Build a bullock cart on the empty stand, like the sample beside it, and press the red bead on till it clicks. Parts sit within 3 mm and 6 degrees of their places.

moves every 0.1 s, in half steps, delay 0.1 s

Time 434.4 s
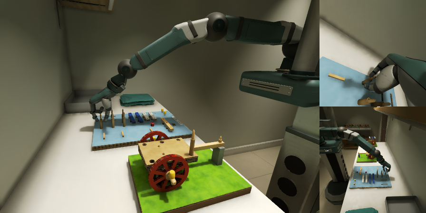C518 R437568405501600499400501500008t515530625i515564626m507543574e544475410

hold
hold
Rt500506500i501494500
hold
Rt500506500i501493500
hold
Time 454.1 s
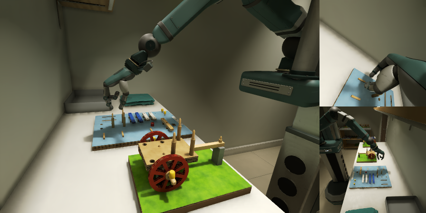C518 R456547389499600500401499489008t515531624i515563625m506543574e555444404

R462524592500516500500
R470524576500512500500
R482524554500508500500
R492524529500504500500
R497520514
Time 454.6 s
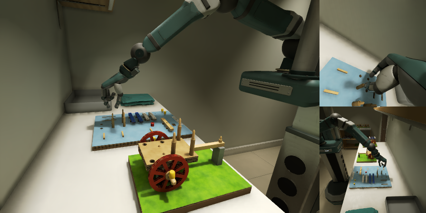C518 R449554408500600500400500501008t515531624i515563625m506543574e551453411

R500514506
hold
hold
R500500500
hold
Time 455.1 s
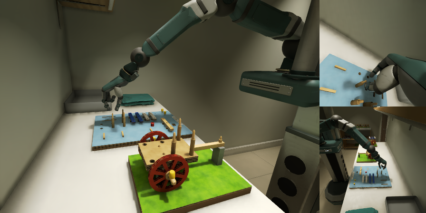C518 R448556409500600500400500501008t515531624i515563625m506543574e550454412

hold
R500510500
R500520500
R500534500
R500540500
R500536500
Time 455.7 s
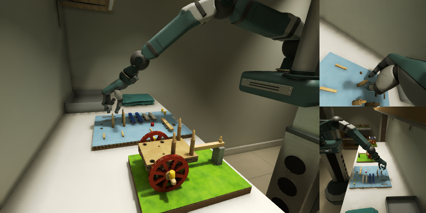C518 R448560409500600500400500501008t515531624i515563625m506543574e549457412

R500526500
R501518499
R501512499
R500508500
R500506500
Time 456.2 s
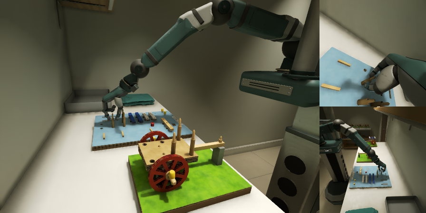C518 R448567408500600500400500501008t515531624i515563625m506543574e547461412

hold
hold
hold
Rt500504500i501495500
hold
Rt500504500i501494500
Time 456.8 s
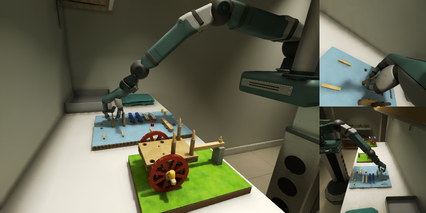C518 R448568408500600500400500501005t515532624i516561626m506543574e547462412

Rt500504500i500495500
Rt500501500i500498500
Rt501504499i501495498m500500499
Rt501508497i501492496m500500497
Ri501493497
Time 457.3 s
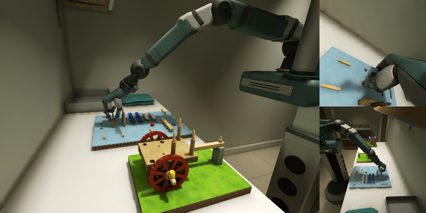C518 R448568408500600500400500501001t515535624i516557625m506543573e547462412

R501498501t501509498i501492498m500500497
R501494501m500500497
R500486500m500500497
R500478500m500500497
R505470490
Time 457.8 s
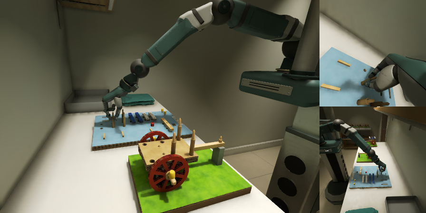C518 R448566409500600500400500501000t515535625i516557626m506543568e548461412

R514466474500496500500m500500497
R525462453500492500500
R537460434500490500500t500508497m500500497
R545460421500486500500
R550462419500486500500
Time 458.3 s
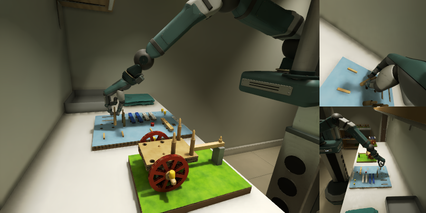C518 R455556395500600500400500493000t515535624i516557626m506544564e553448406

R553462419500486500500t501508498m500501499
R555462420499486499500
R557462421500486497500
R560462424500486497500
R562462425500484500500
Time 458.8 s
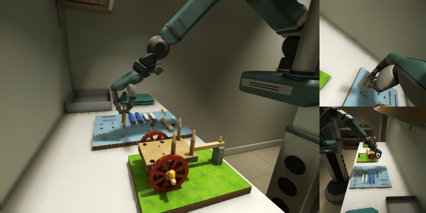C518 R470546375500600500402500480001t514535624i516557626m506545563e562435398

R566462427500484500500
R567462428500484500500
R570464431499486499500
R574470433499484499500
R578478434499484499500
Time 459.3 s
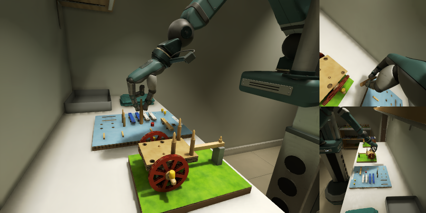C518 R486537359499600500405499468001t514535624i516557626m506545563e572425393

R571494441500486500500
R556516454500488500500
R537530472500492497500
R518530487
R506522495
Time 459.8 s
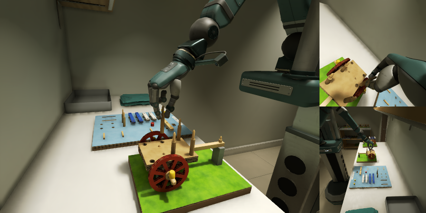C518 R500540348500600500409500459001t514535624i516557626m506545563e578422388

R501514499
R501508499
hold
hold
hold
R500502500498498504500
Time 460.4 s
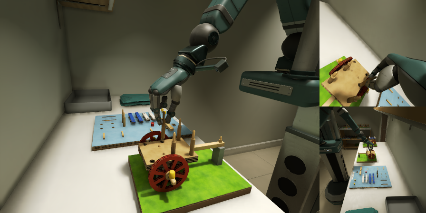C518 R500542348500600500409500459001t514535624i516557626m506545563e577423387

R501506499
R501510499498500504500
R500512500
R500516500t502508497m500501499
R500516500
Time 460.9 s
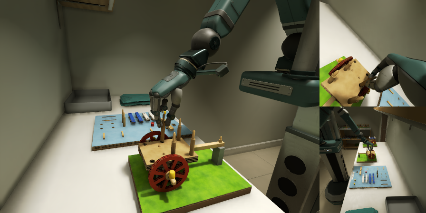C518 R500544347497600499409497458001t514535624i516557626m506545563e576424387

R500510500
hold
hold
hold
hold
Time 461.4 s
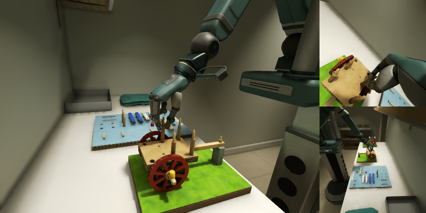C518 R500546347497600499409497458001t515535624i516557626m506546562e575425386

hold
hold
R501504499
R501508499501500499500
R503508500
R503506500
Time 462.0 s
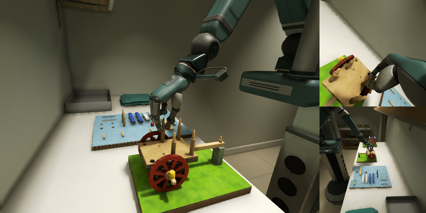C518 R500547347498600499409498458001t515535624i516557626m506546562e575425386

R503504500500500500500
R500502500
hold
hold
Rt501506499i501494498
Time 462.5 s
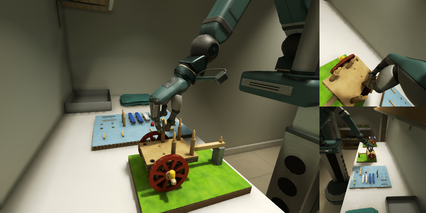C518 R500548347498600499409498458001t515535624i516557626m506546562e574426386

Rt500502499i500498499
Rt500499500i500501500
Rt500497500i499503500
Rt500496500i499505500
hold
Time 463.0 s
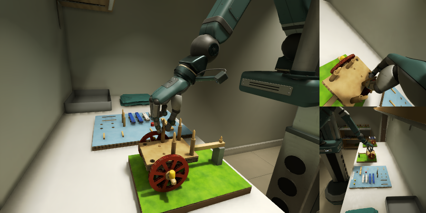C518 R500548347498600499409498458005t515533624i516559626m506546562e574426386

Rt500499500i499504500m500500502
Ri500502500m500497505
R500498500m500498508
R500488500m500499504
R499476501t501499500m500500502
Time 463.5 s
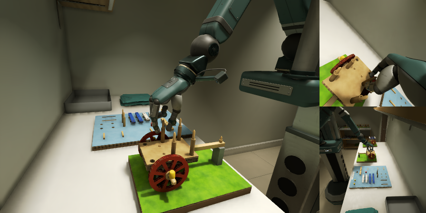C518 R500548347498600499409498458008t515531624i515564626m507543569e575425386

R494458508500502500500m500500502
R482448519500506500500
R460452542500510500500m500500502
R439466564500516500500m500500502
R427484577500518500500m500500502
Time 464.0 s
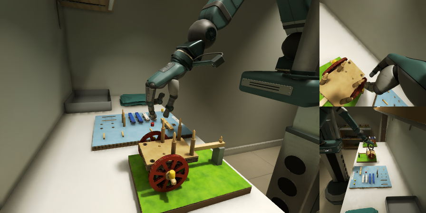C518 R494537353498600499407498463009t515530624i515564626m507543571e577421391

R428502584501520499500m500500502
R434514588501520499500m500501502
R436518590500520500500
R439522593500518500500
R443526595500518500500
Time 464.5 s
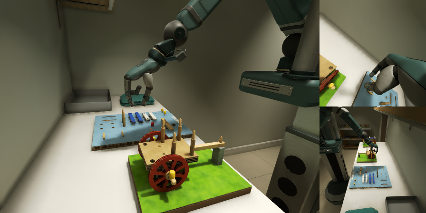C518 R478538373499600499402499478009t515530624i515564626m507544574e570426397

R447528597500518500500
R452528598500518500500
R456526600501516501500
R458526603501516501500
R461526603500518500500
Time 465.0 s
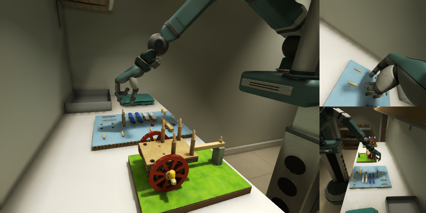C518 R465545397500600500400500494009t515530624i515564626m507544574e561436407

R467528600500518500500
R475526588500514500500
R483526570501510501500
R491526543501506501500
R495522521
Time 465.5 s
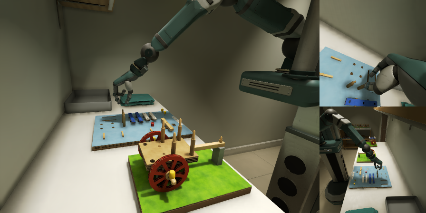C518 R457552420500600500400500508009t515530624i515564626m507544574e555445417

R498516507
R500510503
hold
hold
hold
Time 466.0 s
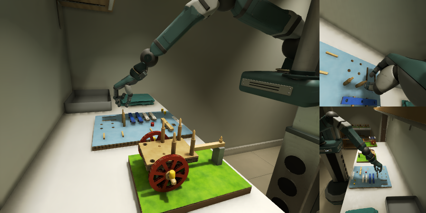C518 R456556423500600500400500509009t515530624i515564626m507544574e553448418

R500508500499500499500
R500520500
R500534500
R500540500500500500500
R501536501
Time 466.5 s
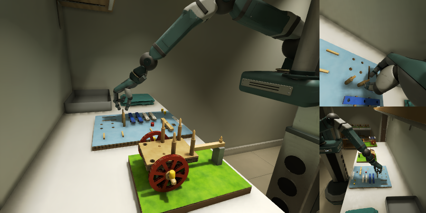C518 R456563423501600500400501509009t515530624i515564626m507544574e551452418

R501526501
R500518500
R500512500
R500508500
R501506501
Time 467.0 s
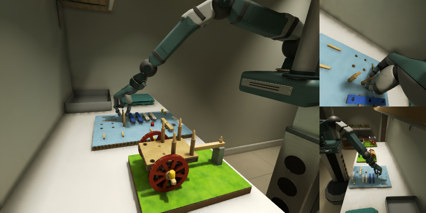C518 R456567423501600500400501509009t515530624i515564626m507544574e550455418

hold
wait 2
Rt500504500i501494500
hold
Rt500504500i501493499
Rt499504500i500493499
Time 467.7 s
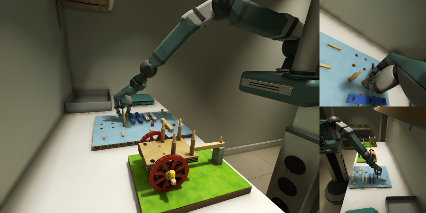C518 R456568423501600500400501509004t516533624i516560626m507544574e550456418

Rt499500500i500498500
Rt500504498i500495498m500500499
Rt501508497i501492497m500500497
hold
R500498500m500500497
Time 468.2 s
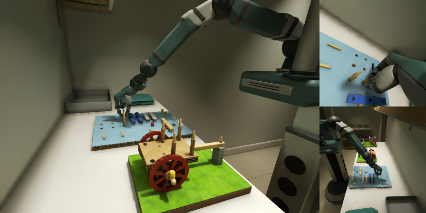C518 R456568423501600500400501509002t515534624i516556625m507544572e550456418

R500494500m500500497
R501486499m500500497
R501476499m500500497
R501462499
R500444497m500500497
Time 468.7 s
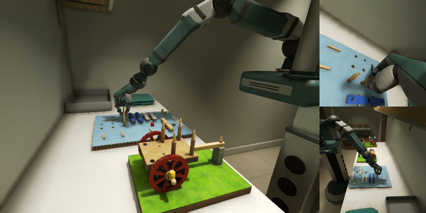C518 R456564423501600500400501509001t515534624i516556625m507544568e551452418

R502426485500498500500
R503410468500494500500m500500497
R504406448500492500500
R508416428500488500500m500501498
R511434411500486500500
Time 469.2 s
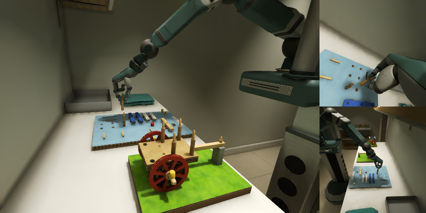C518 R457543415500600500400500505002t515534624i516557625m507544564e558438413

R516452399500484500500
R521466392500482500500
R525478391501480499500
R529486390499480499500
R533494388499482499500
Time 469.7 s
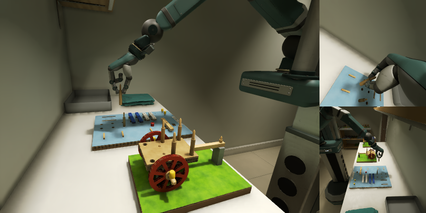C518 R462533389500600500401500488002t515534624i516557625m507545563e564432403

R536502388499482499500
R540506390500480500500
R546508393500480500500
R550508395500480500500
R552508396500482500500
